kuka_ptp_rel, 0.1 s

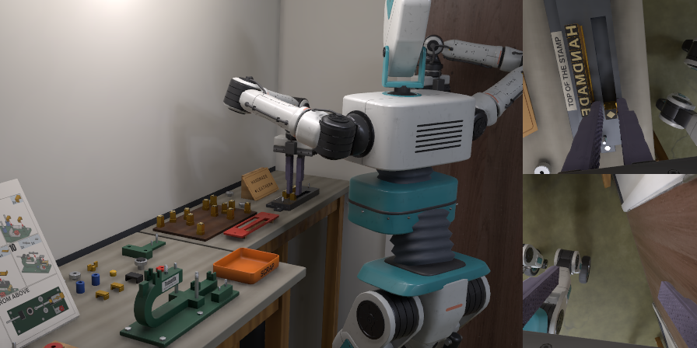R joints 10 115 20 125 -52 98 -140, 280 -340 241, 0 0 -100, 0 -100 0, 128. L joints 104 17 -107 92 -77 76 10, 455 41 49, 0 0 -100, -88 -47 0, 19. Torso joints 332. Base. Camera -1238 1365 632, 79 -56 -24, -57 -82 2

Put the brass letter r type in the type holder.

L: PTP_REL {A1 0.92, A2 0.85, A3 0.19, A4 0.36, A5 0.70, A6 0.63, A7 3.68}
L: GRIP(24.0)
